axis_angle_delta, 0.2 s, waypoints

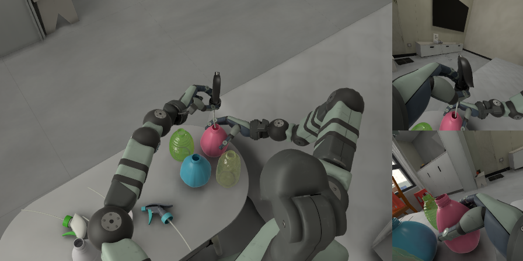R 450 -338 500, 32 91 -25, 95 -33 1, 70, tips 14 -6 105, 18 74 105, 3 79 105, -10 83 102. L 451 -324 699, -56 -68 -49, -75 66 -6, 24, tips 13 -19 104, 20 -53 105, 6 -57 105, -9 -36 47. Camera 42 234 1624, 35 -41 -84, -76 -65 1

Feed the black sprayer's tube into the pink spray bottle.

right position: 0.0 0.0 -0.1; rotation: -0.65 0.56 0.51 0.8; gripper: 5.5; thumb: -0.3 3.7 0.0; index: -0.1 -2.4 -0.3; middle: 0.0 -1.4 -0.1; ring: 0.1 -0.6 0.1
left position: 0.2 -0.5 -3.1; rotation: -0.72 -0.57 -0.40 0.4; gripper: 0.9; thumb: 0.5 -3.4 -1.4; index: -0.2 1.5 -0.6; middle: -0.2 1.9 -0.9; ring: 0.0 0.1 0.1
